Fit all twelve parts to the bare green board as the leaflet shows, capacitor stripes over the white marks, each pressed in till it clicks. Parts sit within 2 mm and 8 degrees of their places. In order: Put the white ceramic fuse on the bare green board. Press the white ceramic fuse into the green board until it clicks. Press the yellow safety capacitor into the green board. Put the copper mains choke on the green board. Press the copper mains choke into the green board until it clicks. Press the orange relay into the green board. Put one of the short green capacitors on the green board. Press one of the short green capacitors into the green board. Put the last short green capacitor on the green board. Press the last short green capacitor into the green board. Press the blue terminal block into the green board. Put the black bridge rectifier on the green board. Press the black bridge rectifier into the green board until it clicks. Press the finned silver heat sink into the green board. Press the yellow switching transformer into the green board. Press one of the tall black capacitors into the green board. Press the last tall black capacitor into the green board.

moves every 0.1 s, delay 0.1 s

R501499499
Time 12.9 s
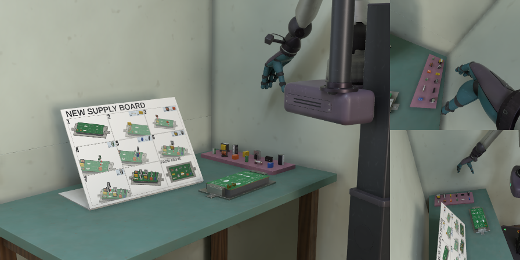C511 R568556716500600500455500590096t515488623i521606624m504606625r487607622l472604602e601433645

B499504502
B497515507
B494529515
B491542522
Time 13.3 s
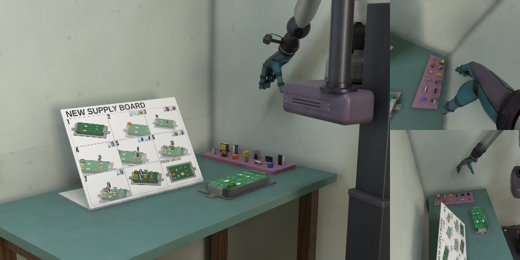C511 R562556712500600500454500589096t515488623i521606624m504606625r487607622l472604602e596433641

B488552526
B487558529
B487560530
B487557530
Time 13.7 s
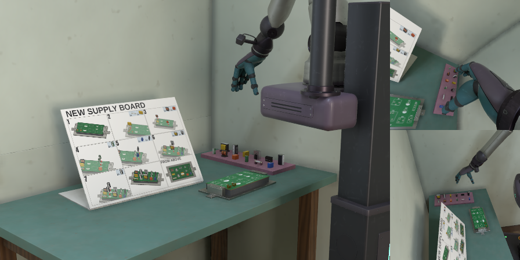C511 R533556691500600500446500584096t515488623i521606624m504606625r487607622l472604602e574433624

B488551526
B491541521
B494529515
B497514508
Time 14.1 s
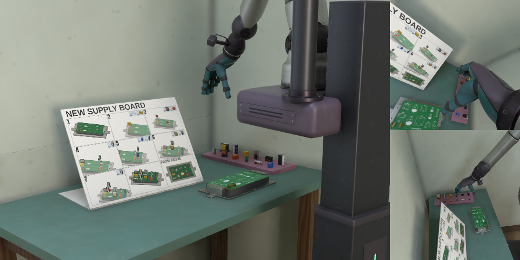C511 R513556674500600500441500581096t515488623i521606624m504606625r487607622l472604602e558433610

hold
hold
B500500500
Ri499500500m500490500r500497501
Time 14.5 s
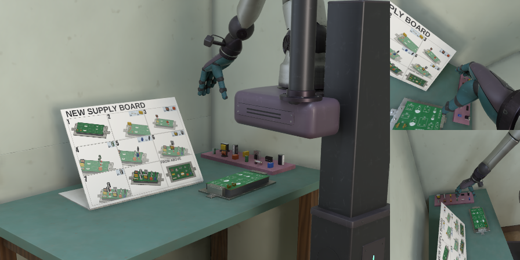C511 R513556674500600500441500581096t515488623i521606624m504606625r487607622l472604602e558433610

Ri497500500m500466493r500476499l501488505
Ri495500500m501445471r501442481l505457504
Ri495500500m502452457r502441455l507438480
Rm502474462r503463450l505451456
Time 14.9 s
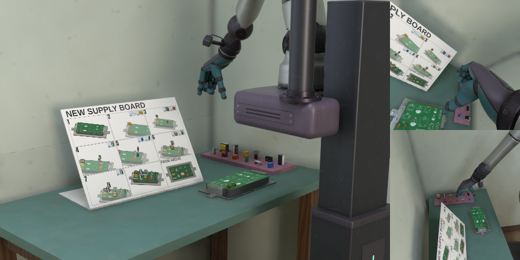C511 R512556673500600500441500581075t515488623i516605624m505551598r488550602l476559604e557433609

Rm501493480l503479459
Rm500498493r501499489l501498478
Rm500500495l500501492
R502499499t500504501i500492501m500500496r500501496l500501496
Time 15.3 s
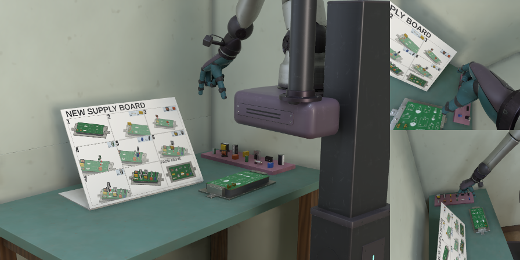C511 R512556673500600500441500581072t515488623i515605624m506544577r490539570l479538562e557433609

R512500499500505500500t500512502i500483502
R525501498500510501500t500512501i500484501l500500499
R544506496499519501500t500512500i500487500
R559512495499526502500t500510500i500488500
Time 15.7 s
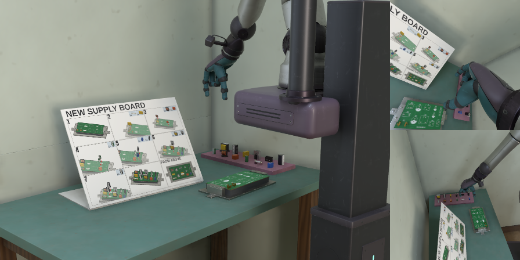C511 R518557673500600500448500585050t515501625i515587625m506544574r490540566l478539560e554432606

R570524495499534503500t500511500i500488500
R575535496499539503500t500512500i500488500
R569547496500543503500t500510500i500488500
R558554498500544502500t500510500i500495500
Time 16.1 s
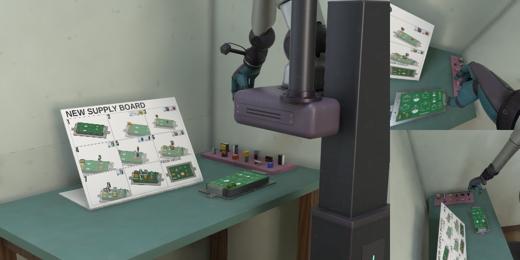C511 R539567671495600498485501599028t515515625i515572625m506544574r490540566l478539560e542435609

R542556498501542502500t500509500i500495500
R528553499502538501500t500510500
R516545498502532501500t500502499i500493499m500500499r500500499l500500499
R508536498501525501500t500503500i500499500m500500501r499500500
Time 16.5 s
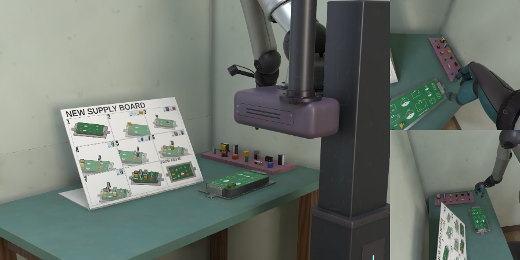C511 R550583671493600502527500596016t515525625i515567625m506544574r490540566l478539560e522452621

R504523498501516501500t500503499i500497499m500500499
Rt500502500i500502500m500500501l501500500
Rt500502500i500498500m500500499
Ri500502500m500500501r501500500
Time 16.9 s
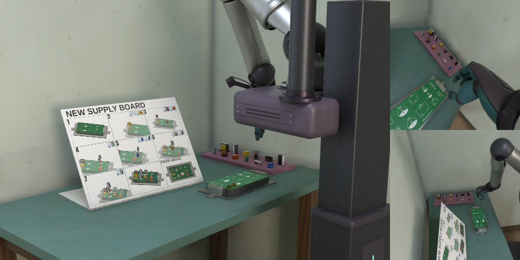C511 R550589670492600504540500592013t515526624i516566625m506544574r489540566l479539559e516458623

Rt500503499i500497499m500500499r501500499
Rt499500500i500501500m500500501r501500500
hold
Rt500498501
Rr499500500
Ri499501500
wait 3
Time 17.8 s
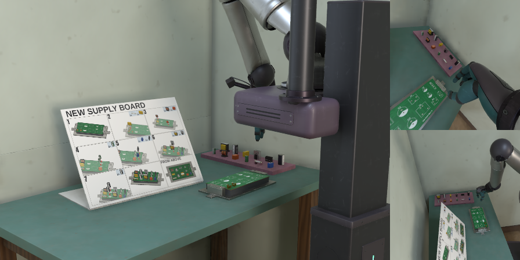C511 R550589670492600504540500591014t515526625i515567625m506544575r490540566l479539559e515459623

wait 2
R502500510500502501500t500505500i500496501
R503501524501505503500
R505503543502509505500t500502500i500497500
R506507558503512506500t500506498i501494498m500500498r500500499l500500499
R507513570504515507500t500501500i500499500m500500499r501500500l500500501
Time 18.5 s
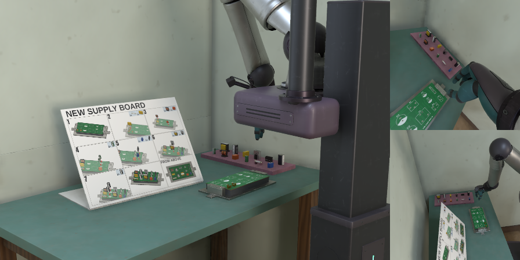C511 R551590679489599505546500589008t515530625i515563626m506544575r490540566l479539559e518460628

R508521576505516508500m500500501r500500501l500500501
R507530573506517508500m500500501r500500501
R507539564506517508500
R505544547506516507500
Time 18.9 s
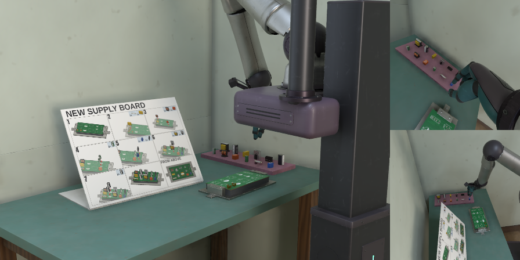C511 R553597702483598513560500580007t515532625i515563626m506543574r490540566l479539560e522472641

R504545530506514506500
R502540515505510504500
R501531506503506503500
R501521502
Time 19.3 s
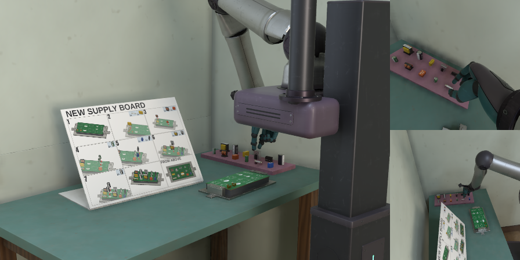C511 R554611713479596521571500570007t515531625i515563626m506544574r490540566l479539560e519487647

R501512500501502501500
R501506500
R500503499
hold
